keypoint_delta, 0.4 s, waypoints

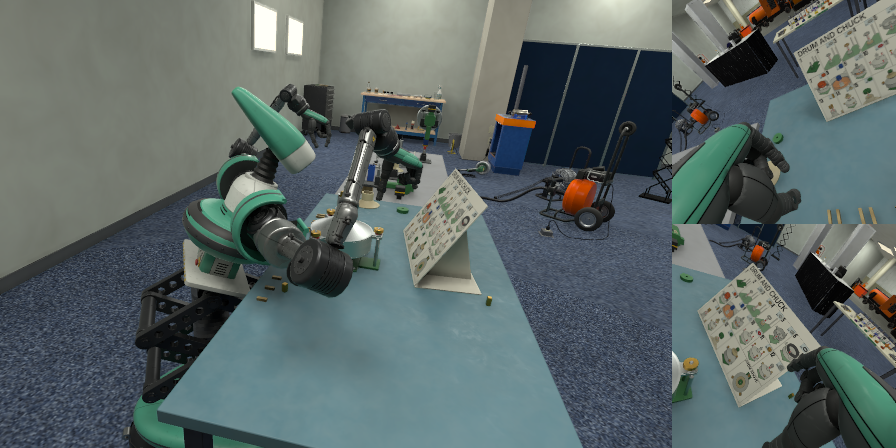R 182 281 968, 8 98 16, 84 -16 53, 71, tips 15 -11 123, 16 105 124, 6 44 76, -10 40 66, -21 39 60. L -33 286 1533, 16 98 -8, -98 14 -16, 11, tips 15 -28 125, 15 -66 125, 7 -43 74, -10 -40 66, -21 -39 60. Base. Camera 598, 3 37 93, 100 -8 0

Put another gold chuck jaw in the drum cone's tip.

R509501500511499507489503493t499508501i499484502m500500499r500500500l500500500 Lt500501499i500500500m500500500r500500500l500500500 B500500500
